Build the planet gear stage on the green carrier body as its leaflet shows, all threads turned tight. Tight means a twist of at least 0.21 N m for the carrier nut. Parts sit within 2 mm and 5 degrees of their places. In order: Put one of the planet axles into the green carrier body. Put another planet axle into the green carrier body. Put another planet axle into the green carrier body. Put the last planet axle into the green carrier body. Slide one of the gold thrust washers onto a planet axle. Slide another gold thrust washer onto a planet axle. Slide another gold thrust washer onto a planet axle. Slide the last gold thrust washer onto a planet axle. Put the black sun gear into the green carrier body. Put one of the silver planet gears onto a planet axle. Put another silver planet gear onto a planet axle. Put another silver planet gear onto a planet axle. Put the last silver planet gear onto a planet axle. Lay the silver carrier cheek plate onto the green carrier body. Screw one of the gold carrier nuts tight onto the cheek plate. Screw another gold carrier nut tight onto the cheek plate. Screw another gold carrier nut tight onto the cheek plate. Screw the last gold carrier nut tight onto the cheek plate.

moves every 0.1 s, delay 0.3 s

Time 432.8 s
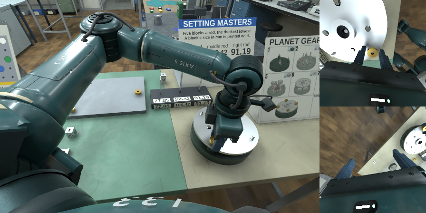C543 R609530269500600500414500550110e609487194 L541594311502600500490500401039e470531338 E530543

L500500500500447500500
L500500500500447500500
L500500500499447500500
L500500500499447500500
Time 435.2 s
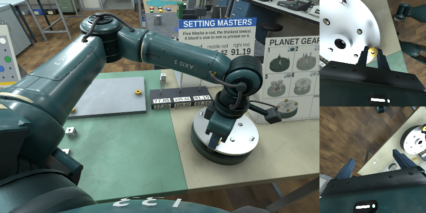C543 R609530269500600500414500550110e609487194 L541594311501600500435501424026e470532338 E530543

L501500499500555500500
L501500499500555500500
L501500499500555500500
L501500499501554500500
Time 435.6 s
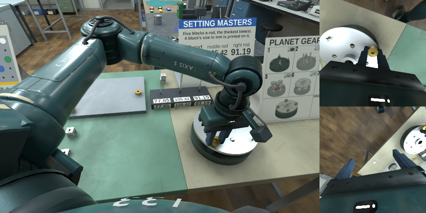C543 R609530269500600500414500550110e609487194 L541594311501600500400501493026e470533338 E530543

L501500499501554500500
L501500499501555500500
L501500499501555500500
L501500499501555500500e500499500
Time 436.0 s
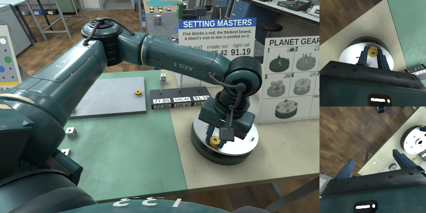C543 R609531269500600500414500550110e609487194 L541594311502600500424501565026e470535338 E530543

L501500499501551500500
L501500499501533500500
hold
hold
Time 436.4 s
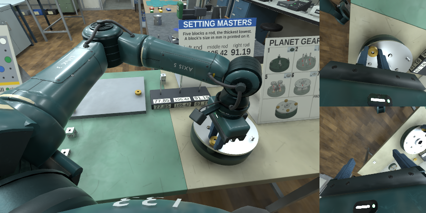C543 R609531269500600500414500550110e609487194 L541594311502600500493501600026e470535338 E530543

hold
L500500500500500500500
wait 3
L501500500500499500512
L501500499501495500500
